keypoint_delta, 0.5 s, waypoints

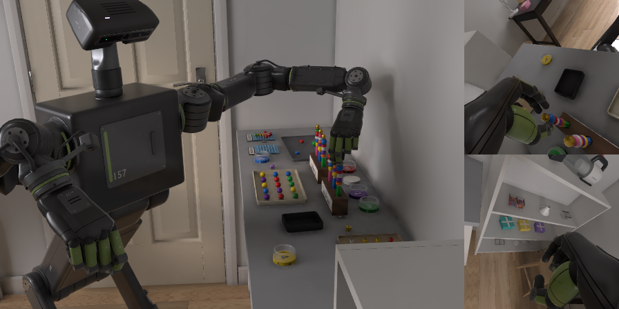R -218 421 674, 1 100 0, 82 -1 -57, 13, tips 17 27 106, 18 67 107, 7 44 74, -10 40 66, -21 39 60. L 278 498 1336, 0 100 0, 47 0 88, 22, tips 15 -28 124, 24 -65 126, 6 -65 126, -10 -40 65, -21 -39 59. Base. Camera 660, -1 34 94, 100 4 0

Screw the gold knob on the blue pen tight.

R500500500496500503503500497t500499500i500500500m500500500r500501500l500500500 L500452501495501497505501502t500501500i500500500m500501500r500500501l500500500 B500500500
